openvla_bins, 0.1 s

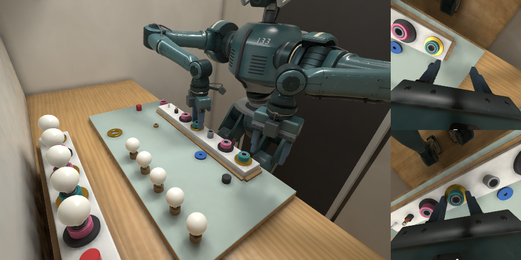R 8 -29 799, -5 85 53, 38 50 -78, 44. L 199 65 564, -5 85 52, 79 35 -50, 70. Base. Camera 1287, 5 -85 -52

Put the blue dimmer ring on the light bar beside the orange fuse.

128 125 123 128 128 128 102 128 128 128 128 128 128 162 128 128 128
